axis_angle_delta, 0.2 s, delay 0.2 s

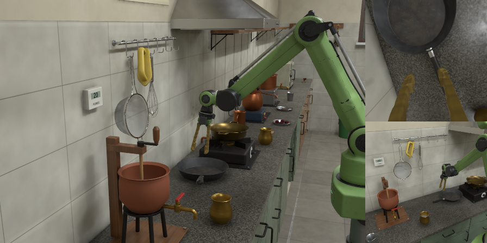R 773 -26 196, 15 6 -99, -99 -2 -15, 50. Camera 206 1754 787, 34 -91 -24, -94 -34 0

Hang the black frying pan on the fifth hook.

position: -0.2 -1.5 -7.6; rotation: -0.30 0.48 0.83 13.6
